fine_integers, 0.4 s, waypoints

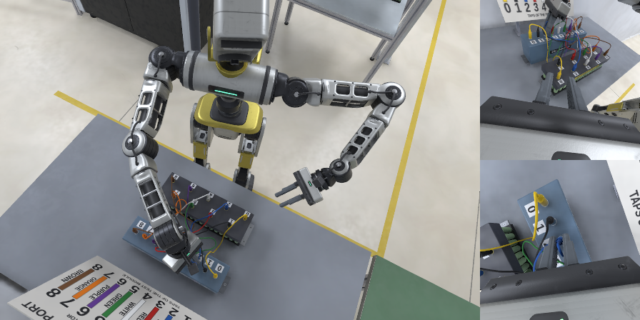R 618 15 138, 17 33 -93, 89 -46 0, 12. L 381 248 233, 46 -75 -47, -85 -53 0, 26. Base. Camera 717 92 1102, -46 0 -89, -19 98 9
61845,1511,13801,-24840,-15047,-4763,1163,38090,24798,23282,20360,-11305,12250,2571,0,0,0

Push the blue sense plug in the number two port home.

61763,1565,14471,-26799,-12047,-5226,0,38034,24782,23316,20359,-11312,12263,2571,0,-8,2
